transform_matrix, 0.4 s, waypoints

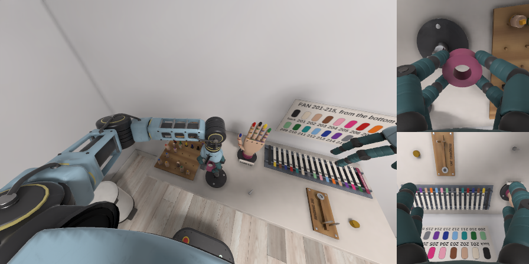R 419 -329 316, 0 0 -100, 0 100 0, 112, tips 19 -66 131, 19 66 131, -19 66 131, -19 -66 131. L 409 68 84, -2 0 -100, 14 99 0, 30, tips 19 22 131, 19 -24 131, -19 -25 131, -19 24 131. Base. Camera 128 25 618, 63 22 -75, 33 -94 0
right matrix: -1.000 0.000 -0.002 0.419 0.000 1.000 -0.002 -0.329 0.002 -0.002 -1.000 0.316; gripper: 0.112; thumb: 0.019 -0.066 0.131; index: 0.019 0.066 0.131; middle: -0.019 0.066 0.131; ring: -0.019 -0.066 0.131
left matrix: -0.991 0.135 -0.017 0.409 0.135 0.991 0.003 0.068 0.017 0.001 -1.000 0.084; gripper: 0.030; thumb: 0.019 0.022 0.131; index: 0.019 -0.024 0.131; middle: -0.019 -0.025 0.131; ring: -0.019 0.024 0.131
base: 0.000 0.000 0.000

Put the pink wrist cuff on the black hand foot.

right matrix: -1.000 0.000 -0.001 0.419 0.000 1.000 -0.002 -0.330 0.001 -0.002 -1.000 0.316
left matrix: -0.990 0.136 -0.021 0.397 0.136 0.991 -0.002 0.031 0.021 -0.005 -1.000 0.083; gripper: 0.016; thumb: 0.019 0.006 0.125; index: 0.019 0.000 0.121; middle: -0.019 0.001 0.121; ring: -0.019 0.000 0.122
